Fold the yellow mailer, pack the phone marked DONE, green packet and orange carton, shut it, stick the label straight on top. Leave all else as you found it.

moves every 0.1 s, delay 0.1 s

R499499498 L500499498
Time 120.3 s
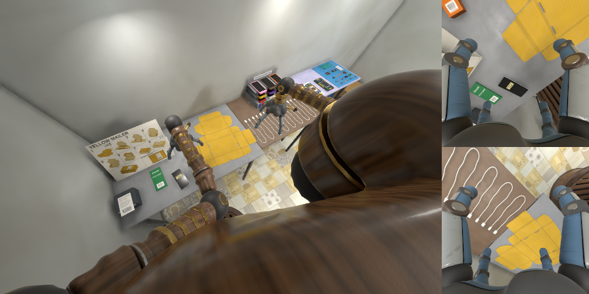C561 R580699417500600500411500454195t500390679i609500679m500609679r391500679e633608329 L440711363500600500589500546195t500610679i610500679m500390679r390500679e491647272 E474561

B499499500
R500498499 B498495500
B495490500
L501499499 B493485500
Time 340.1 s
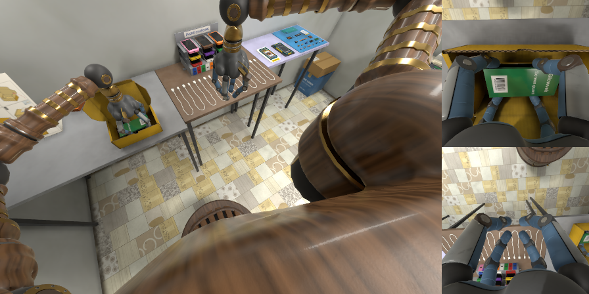C561 R505612383500600500405500531030t500475679i525500679m500525679r475500679e607528363 L385660375500600499474499403104t500562678i560502678m497438678r434500678e347588278 E474561

L500509500
L500507499
L500506499
hold
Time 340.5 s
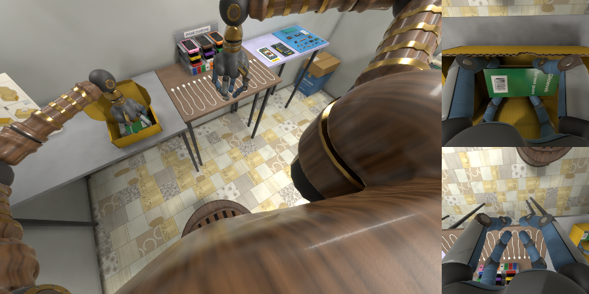C561 R505612383500600500405500531030t500475679i525500679m500525679r475500679e607528363 L385664375500600500474500403104t500562678i560502678m497438678r434500678e347590278 E474561

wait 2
Lt500494499i491496499m504509499r508504499
Lt500499500i499500500m500501500r501500500
Lt500501500i501500500m500499500r499500500
Lt500502500i502499500m501498500r499501500
Lt500502500i502499500m501498500r498501500
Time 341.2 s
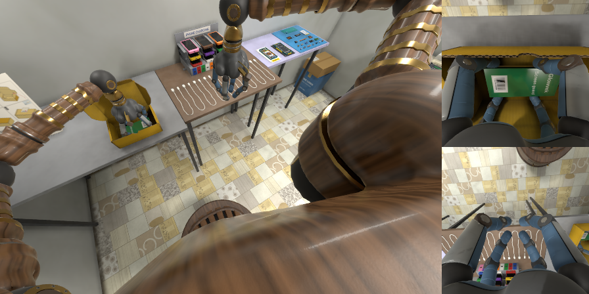C561 R505612383500600500405500531030t500475679i525500679m500525679r475500679e607528363 L385664376500600500475500403107t500563678i561504679m496437679r432498678e347590278 E474561

Lt500503500i503499500m501498500r498501500
Lt500508500i511497500m503491500r492502500
Lt500509500i513496500m504490500r491502500
Lt500508500i513496500m504490500r491502500
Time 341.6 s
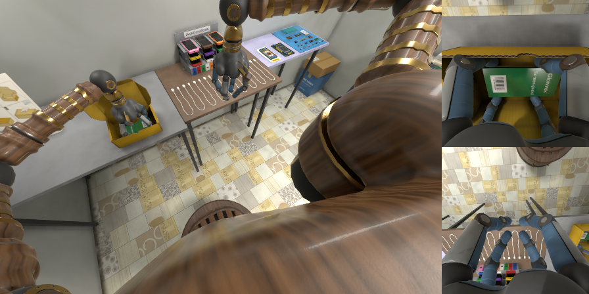C561 R505612383500600500405500531030t500475679i525500679m500525679r475500679e607528363 L385664376500600500474500403116t500568678i566502679m498433678r429500678e347590278 E474561

Lt500506500i509497500m503492500
Lm502495500r496500500
Lt500501500i501500500m501499500r500499500
Lt500497500i496501500m499504500r504499500
Lt500491500i487502500m499513500r512499500
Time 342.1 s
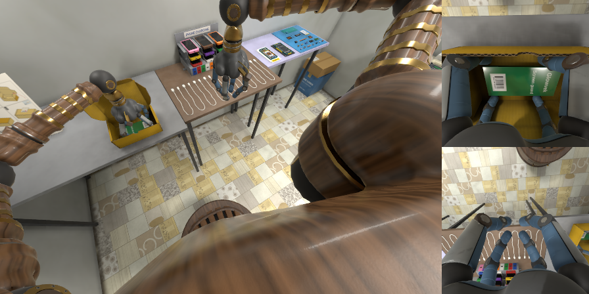C561 R505612383500600500405500531030t500475679i525500679m500525679r475500679e607528363 L385664376500600500474500403130t500575679i576498679m501425679r424501679e347590278 E474561

L500498499t500486499i480501498m499520498r519499498
L500493499t500486499i481501498m499519498r519499498
L500490499t500505500i505500500m500493500r495500500
L499489499t500507501i509498501m501490501r492501501
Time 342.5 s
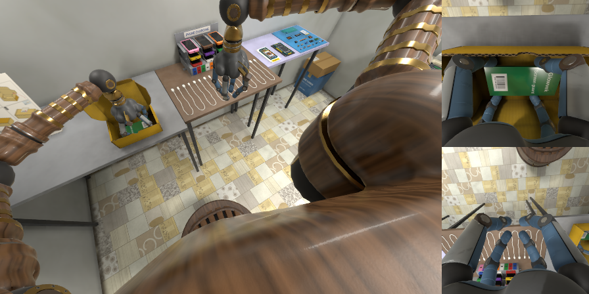C561 R505612383500600500405500531030t500475679i525500679m500525679r475500679e607528363 L385663376500600500474500403110t500566678i565501678m499436678r435499678e347590278 E474561

L499491499t500509501i510498501m502489501r490502501
Lt500504500i505499500m501495500r495501500
L500498499t500500499i501500500m501500500r499500500
Lt500498500i498500500m500502500r502500500
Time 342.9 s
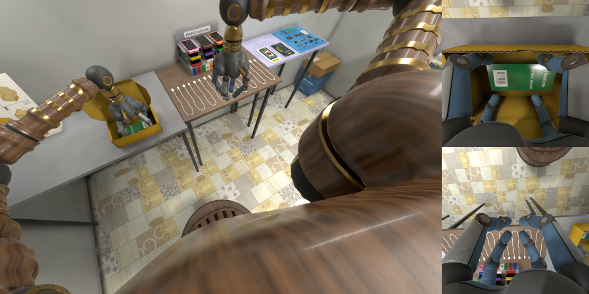C561 R505612383500600500405500531030t500475679i525500679m500525679r475500679e607528363 L385660376500600500474500403128t500574679i573500679m500426679r427500679e347588278 E474561

hold
Lt500499500
L500496498t500497500i498500500m500502500r503500500
L501478495t500492500i492500500m500508500r508500500
L502461489t500488500i488500500m500512500r512500500e493481496
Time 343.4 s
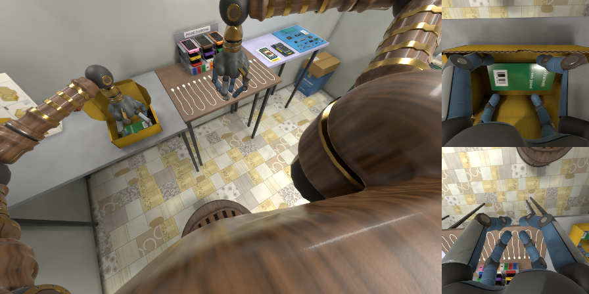C561 R505612383500600500405500531030t500475679i525500679m500525679r475500679e607528363 L385658375500600500474500403122t500570679i571500679m500429679r429500679e347588278 E474561

L503460477t500488500i488500500m500512500r512500500e489481489
L502468466500499500500t500498500i498500500m500502500r502500500e486488480
L495478461500497499500t500501500i499500500m500501500r501500500e484495472
L483486460499494499500e483498466
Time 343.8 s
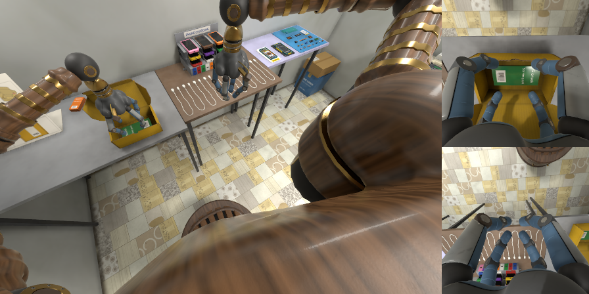C561 R505612383500600500405500531030t500475679i525500679m500525679r475500679e607528363 L386643364500600501476501403102t500560679i561500679m500439679r439500679e342581272 E474561

L471493462499490499500e484501463
L462498465499487500500e485501461
L458500466499486500500e487503460
L458499466499487500500e489503460
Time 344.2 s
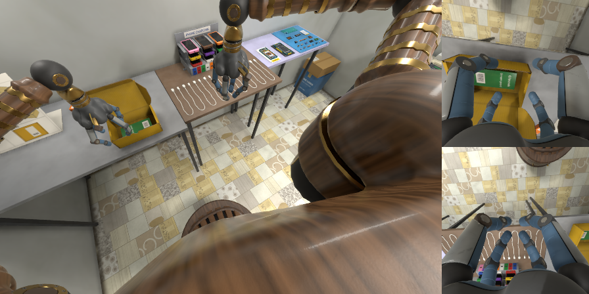C561 R505612383500600500405500531030t500475679i525500679m500525679r475500679e607528363 L373640348500600501492501400103t500561679i561500679m500439679r439500679e334580254 E474561

L459499466499487500500e491503460
L459499466500486500500e493502460
L458499466500486500500e495502462
L459498467499487500500e496500463
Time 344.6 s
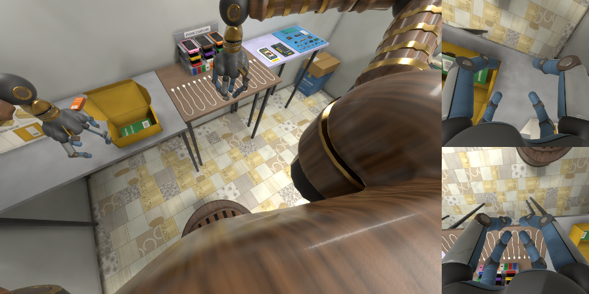C561 R505612383500600500405500531030t500475679i525500679m500525679r475500679e608528363 L354640333500600501513501401103t500562679i561500679m500439679r439500679e330582235 E474561

L461499470499487500500e498500469
L462499475499487500500e499499474
L464499483500486500500
L467499491500486501500
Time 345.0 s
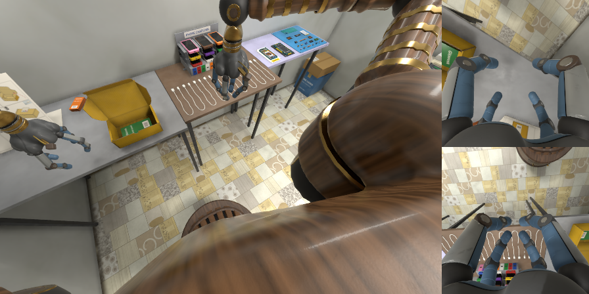C561 R505611383500600500405500531030t500475679i525500679m500525679r475500679e608528364 L337639321501600500533500406103t500562679i561500679m500439679r439500679e329582219 E474561

L470499501499487501500
L472499509499487501500
L475499518500487501500e499494521
L478500526500486501500
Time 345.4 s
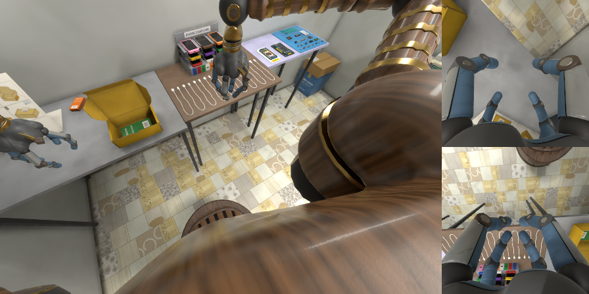C561 R505611383500600500405500531030t500475679i525500679m500525679r475500679e608528364 L323640323501600499552499415103t500562679i561500679m500439679r439500679e329582219 E474561

L481500535500486501500
L484500542501487501500
L485500547501487501500e507494550
L486500550501487501500e510492554
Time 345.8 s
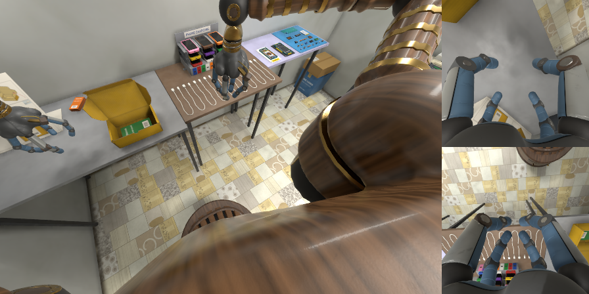C561 R505611383500600500405500531030t500475679i525500679m500525679r475500679e608528363 L314640339502600499569498427103t500562679i561500679m500439679r439500679e330580234 E474561

L486499551501487502500e513490558
L487500547501488502500
L493499529501492502500
L499498509
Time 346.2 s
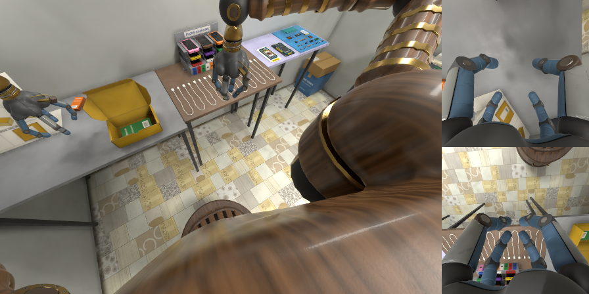C562 R505611383500600500405500531030t500475679i525500679m500525679r475500679e608527363 L307640359502600499581498442103t500561679i561500679m500439679r439500679e335576257 E474561

hold
hold
hold
hold
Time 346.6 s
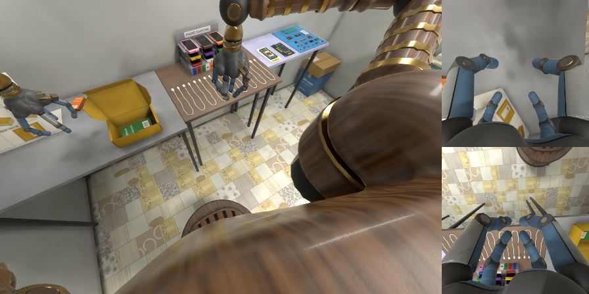C561 R506611383500600500405500531030t500475679i525500679m500525679r475500679e608527363 L307640361500600500582500443103t500562679i561500679m500439679r439500679e336576260 E474561

L502500501
hold
hold
L501499499
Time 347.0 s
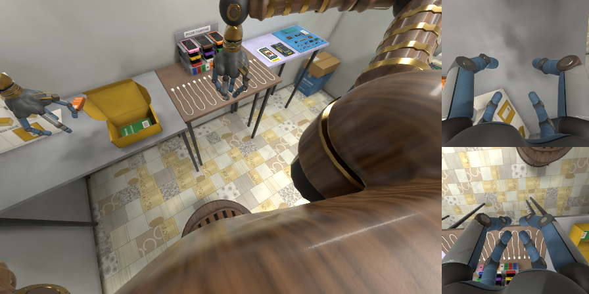C561 R505611383500600500405500531030t500475679i525500679m500525679r475500679e608527363 L307640361500600500582500442103t500562679i561500679m500439679r439500679e336576260 E474561

hold
hold
B502501499
B509502498
B518504495
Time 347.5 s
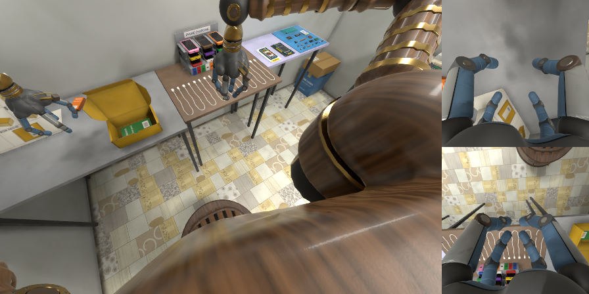C561 R505611383500600500405500531030t500475679i525500679m500525679r475500679e607528363 L307640361500600500582500442103t500562679i561500679m500439679r439500679e336576260 E474561

B526507492
B533509490
B538510489
B540510489
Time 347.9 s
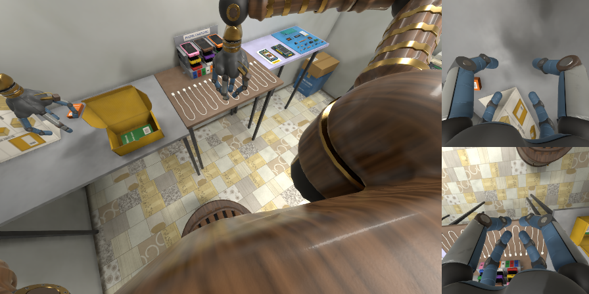C561 R505611384500600500405500531030t500475679i525500679m500525679r475500679e608528363 L307641361500600500582500442103t500562679i561500679m500439679r439500679e337576259 E474561

B540510489
B538510489
B534509489
B528507491
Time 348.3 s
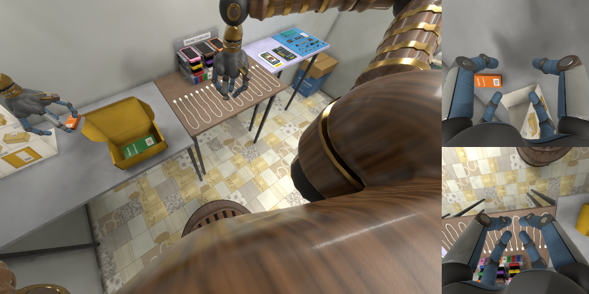C562 R506611383500600500405500531030t500475679i525500679m500525679r475500679e609527362 L307641361500600500582500442103t500562679i561500679m500439679r439500679e337576257 E474561

B520505494
B511503497
hold
hold
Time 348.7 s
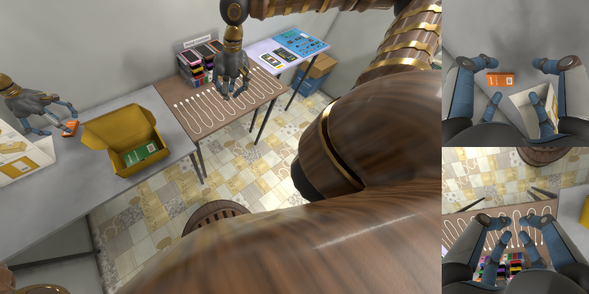C562 R506611382500600500405500531030t500475679i525500679m500525679r475500679e609527362 L308641360500600500582500442103t500562679i561500679m500439679r439500679e336576259 E474561

hold
hold
hold
hold
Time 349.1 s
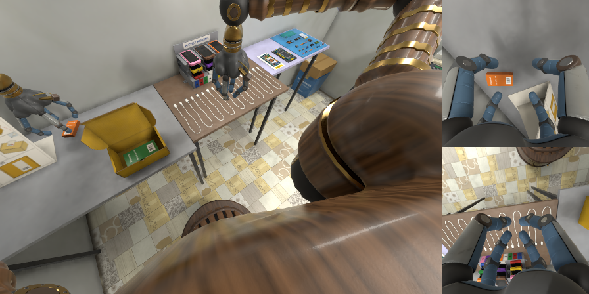C561 R505611383500600500405500531030t500475679i525500679m500525679r475500679e608527363 L307640361500600500582500442103t500562679i561500679m500439679r439500679e336576260 E474561

hold
hold
E501500
E515494
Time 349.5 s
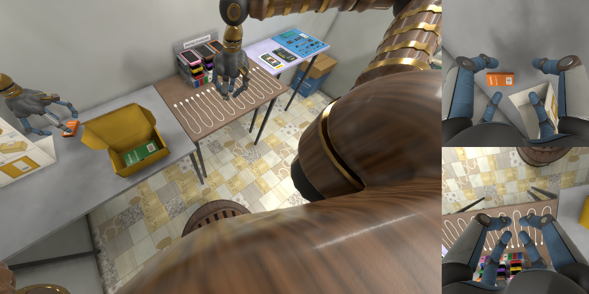C561 R506611383500600500405500531030t500475679i525500679m500525679r475500679e608527363 L307640361500600500582500442103t500562679i561500679m500439679r439500679e336576260 E474561

E542484
E576472
E606461
E625455
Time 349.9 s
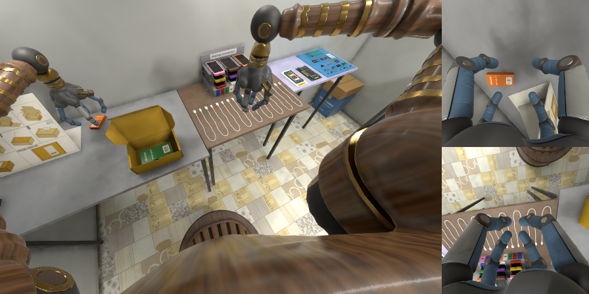C557 R535612377500600500413500550030t500475679i525500679m500525679r475500679e631528336 L337641397500600500568500427103t500562679i561500679m500439679r439500679e344577292 E486556

E629453
E618457
E593466
E558479
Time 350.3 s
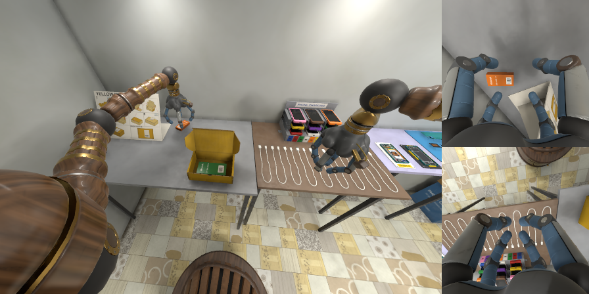C546 R603615335500600500452500587030t500475679i525500679m500525679r475500679e664531251 L443644455500600500520500402103t500562679i561500679m500439679r439500679e395580362 E517545

hold
hold
hold
hold
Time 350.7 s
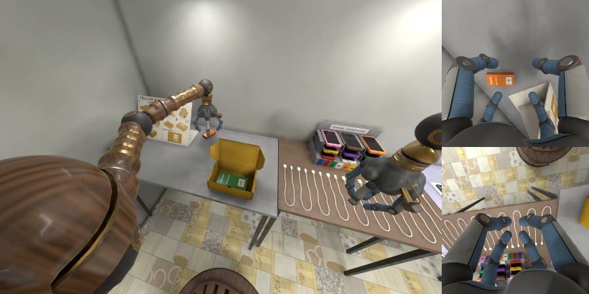C543 R616616318500600500465500594030t500475679i525500679m500525679r475500679e664532226 L476645460500600500506500400103t500562679i561500679m500439679r439500679e414580375 E525542

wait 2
L501506513t500497500i497500500m500503500r502500500
L501512528t500497499i495500499m500504499r504500499
L500516532t500493499i489500498m500510498r510500498
L498517531t500498500i497500500m500503500r503500500
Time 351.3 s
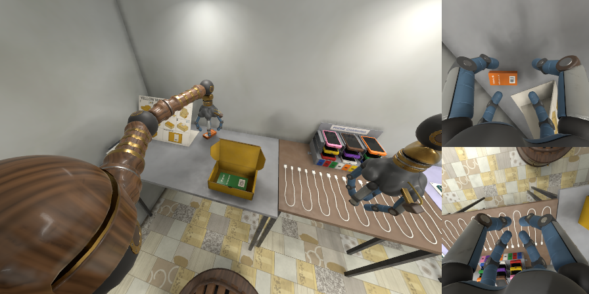C543 R616616318500600500465500594030t500475679i525500679m500525679r475500679e664532226 L476648466500600499506499400099t500560679i559500679m500441679r440500679e422581377 E525542

L496516525t500500501i502500501m500499501r499500501
L496514520i505500501m500496501
L495512517t500501500
L497507509
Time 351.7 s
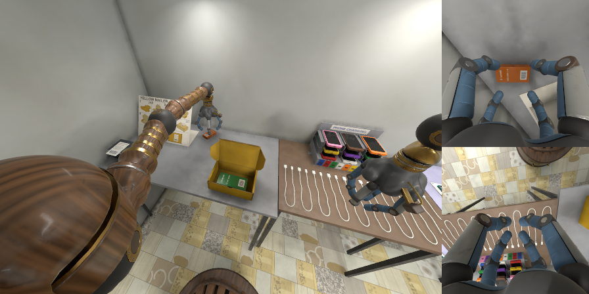C543 R616616318500600500465500594030t500475679i525500679m500525679r475500679e664532226 L475656478500600499506499400095t500558679i557500679m500443679r443500679e439581379 E525542

hold
L498499499
hold
hold
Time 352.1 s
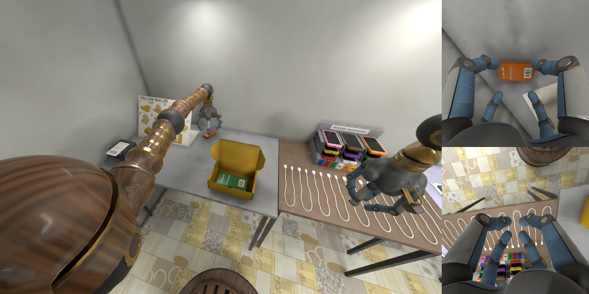C543 R616616318500600500465500594030t500475679i525500679m500525679r475500679e664532226 L474658481500600500506500400097t500558679i558500679m500442679r442500679e446580380 E525542

hold
L500499497
L500505497t500498499i497500499m500503499r503500499
L499515496t500494499i491500498m500509498r509500498
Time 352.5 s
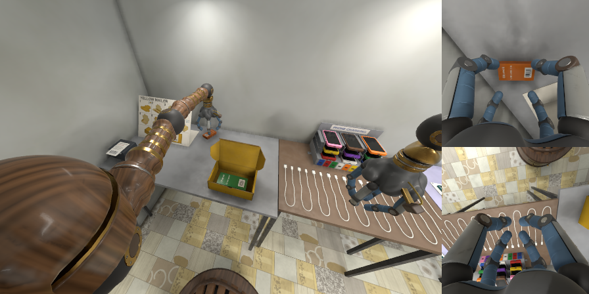C543 R616616318500600500465500594030t500475679i525500679m500525679r475500679e664532226 L474658481500600500506500400097t500558679i558500679m500442679r442500679e446580380 E525542

L499520496t500498500i497500500m500503500r503500500
L499517497t500495500i492500499m500508499r508500499
L500513497t500502501i503500501m500496501r496500501
L500511497
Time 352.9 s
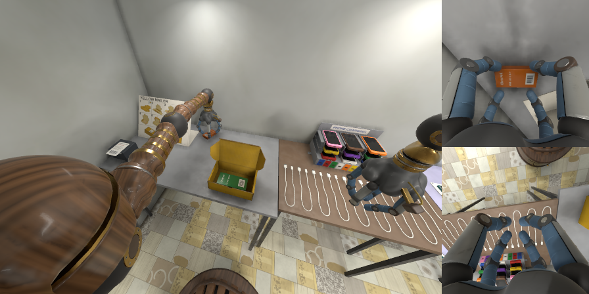C543 R616616318500600500465500594030t500475679i525500679m500525679r475500679e664532225 L474666481500600500506500400085t500553678i552500678m500448678r449500678e449584379 E525542

L499507497i505500501m500495501
hold
hold
hold
hold
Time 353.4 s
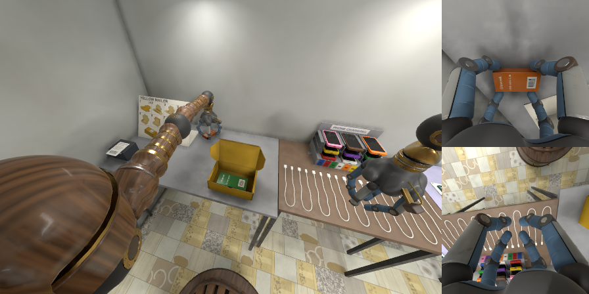C543 R616616318500600500465500594030t500475679i525500679m500525679r475500679e664532226 L474669481500600500506500400092t500556679i556500679m500444679r444500679e452585379 E525542

Lt500497500i497500500m500503500r503500500
Lt500491500i491500500m500508500r508500500
Lt500488500i488500500m500512500r512500500
Lt500488500i488500500m500512500r512500500
Lt500498500m500508500r499500500
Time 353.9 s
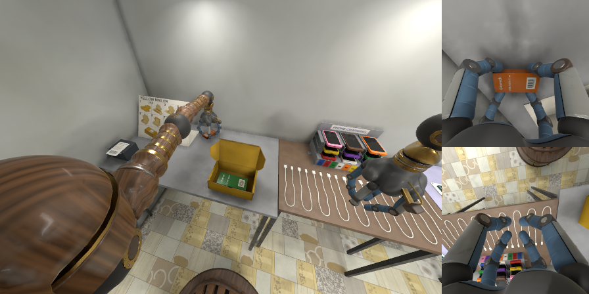C543 R616616318500600500465500594030t500475679i525500679m500525679r475500679e664532226 L474669481500600500506500400077t500547679i548500679m500451679r451500679e452585379 E525542

Lt500497498i496499498m501504498r504501498
Lt500494497i492499496m501508496r509501496
Lr511501496
Lr510502497
Li494498498m502507498
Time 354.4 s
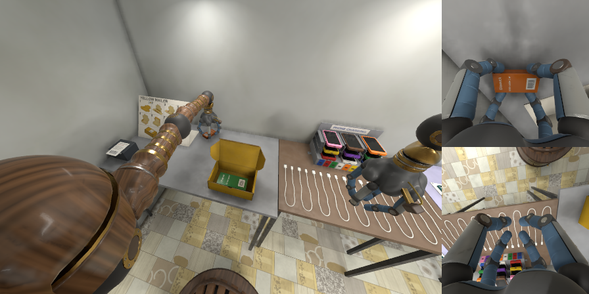C543 R616616318500600500465500594030t500475679i525500679m500525679r475500679e664532226 L474669481500600500506500400073t500546679i546501678m499453678r452499678e452585379 E525542

Lr508503498
Li493497498
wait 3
L500491494
L501484491500501500500
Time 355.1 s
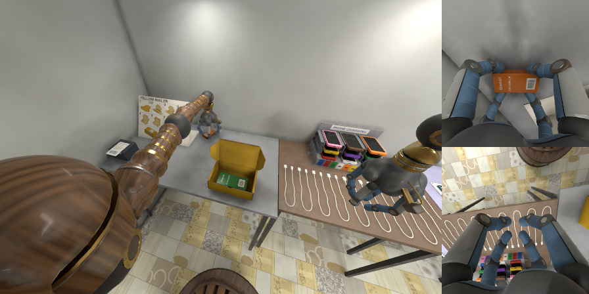C543 R616616318500600500465500594030t500475679i525500679m500525679r475500679e664532226 L474669481500600500506500400073t500546679i546501678m499453678r452499678e452585379 E525542

L502482485i493496498m503506498r508504498e470497500
L505483480500502499500
L506483478500503499500
L504483474499504499500
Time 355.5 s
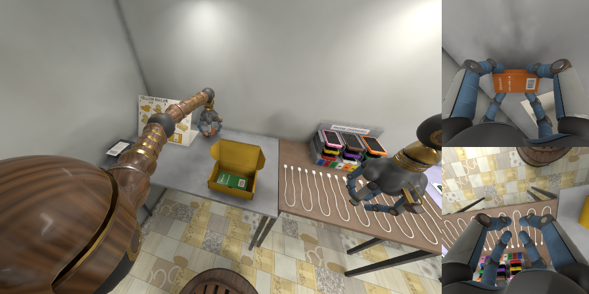C543 R616616318500600500465500594030t500475679i525500679m500525679r475500679e664532225 L476661475500600501503501400073t500546679i546500678m499453678r452499678e435584379 E525542

L498482468499505500500
L493481463499506500500e460500490
L488481458499507499500e457499488
L483482454499509499500e456502485
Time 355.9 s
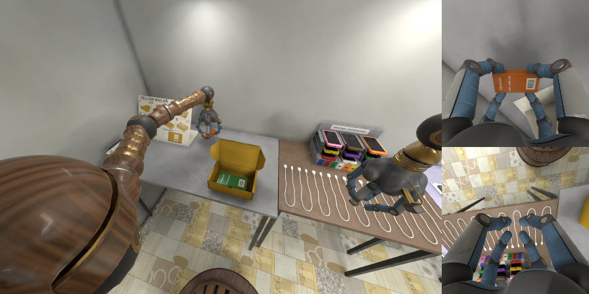C543 R616616318500600500465500594030t500475679i525500679m500525679r475500679e664532225 L475654460499600501495501400073t500546679i546500678m499453678r452499678e417585375 E525542

L480485453499510499500m504507498r508505498e456503482
L477489454498510500500e459503480
L475492454498510500500e462505479
L474494454498511500500e463505477
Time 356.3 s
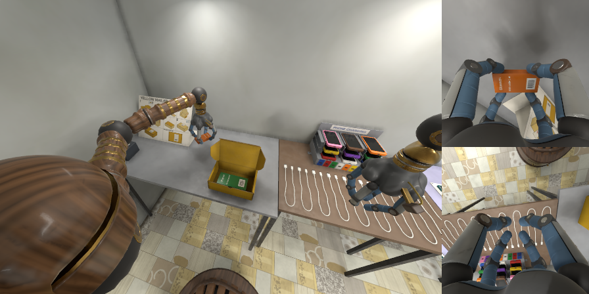C543 R616616318500600500465500594030t500475679i525500679m500525679r475500679e664532226 L466648440500600502480502402073t500546679i546500678m499453678r452500678e395586366 E525542

L475496453498512500500e464504475
L477496452498513500500e466504474
L479497451498513500500e469504474
L481498450499514500500e471504473
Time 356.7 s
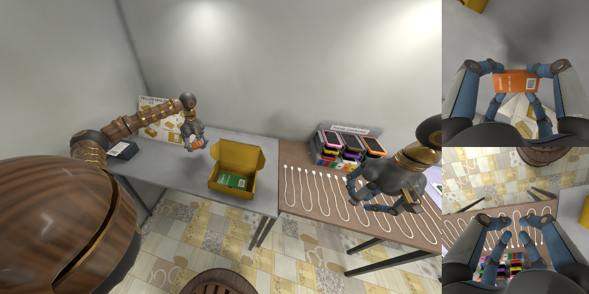C543 R617616318500600500465500594030t500475679i525500679m500525679r475500679e664532226 L456646419500600501462501407073t500546679i546500678m499453678r452500678e378587354 E525542

L484499449499515500500e473504473
L488499449498515500500e477504475
L494499451498514500500e482503479
L501499453499514500500
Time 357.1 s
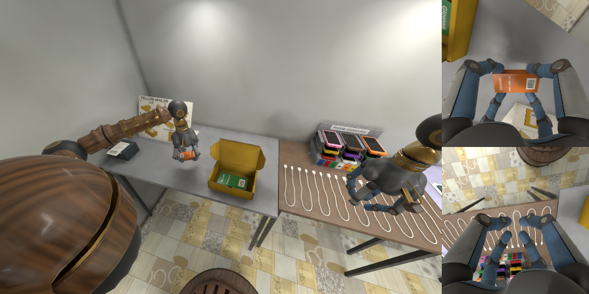C543 R617616319500600500465500594030t500475679i525500679m500525679r475500679e665532226 L450646397500600501443501418073t500546679i546500678m499453678r452500678e365589340 E525542

L510499455499514500500e495499493
L519498457499513501500e500481505
L528498460499512501500i493495498m505507498e507478515
L535498463498511500500e515493521
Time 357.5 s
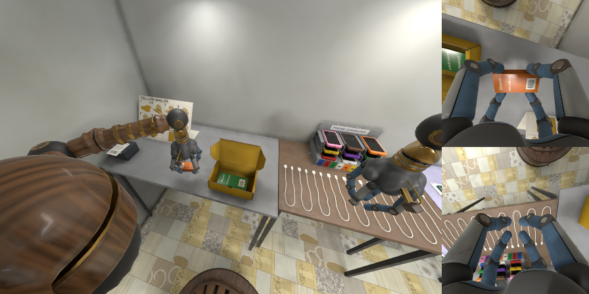C543 R617616319500600500465500594030t500475679i525500679m500525679r475500679e665532227 L456646377499600502427501431073t500546679i546500678m499453678r452500678e361586336 E525542

L540498468498510499500e524501527
L543499473499509499500e531502532
L546500478499508500500e538501537
L548500483499507500500
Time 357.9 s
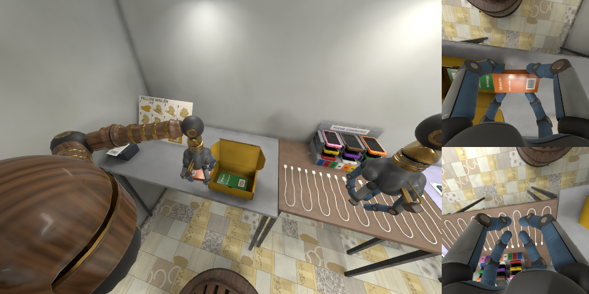C543 R617616319500600500465500594030t500475679i525500679m500525679r475500679e664532227 L474646364500600501418500442073t500546679i546500678m499453678r452500678e370584347 E525542

L550500488500506499500
L551500492500505499500
L550501496500504499500
L546502501500504499500e547501524
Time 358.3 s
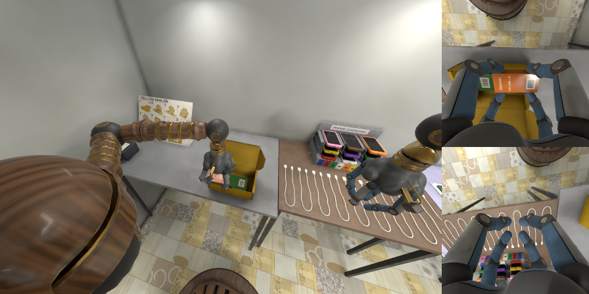C543 R616616319500600500465500594030t500475679i525500679m500525679r475500679e664532226 L497646360499600500414500450073t500546679i546500678m499453678r452500678e390585363 E525542

L537505514500503499500e538499517
L527507525
L513505519500501499500
L502501507
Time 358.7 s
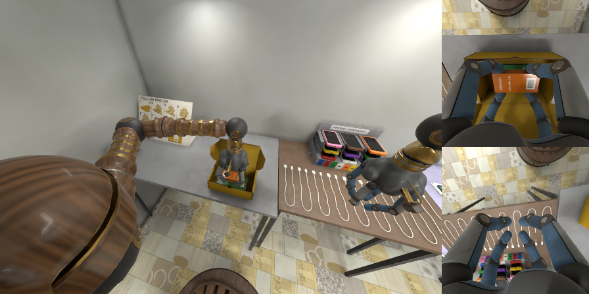C543 R616616318500600500465500594030t500475679i525500679m500525679r475500679e664532226 L511649367499600500412499453073t500546679i546500678m499453678r452500678e407585372 E525542

hold
hold
hold
hold
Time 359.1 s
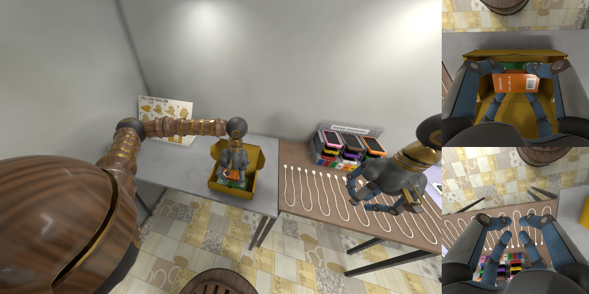C543 R616616318500600500465500594030t500475679i525500679m500525679r475500679e664532226 L512649368500600500412500453073t500546679i546500678m499453678r452500678e408586372 E525542

L498499500
hold
L498499500
hold
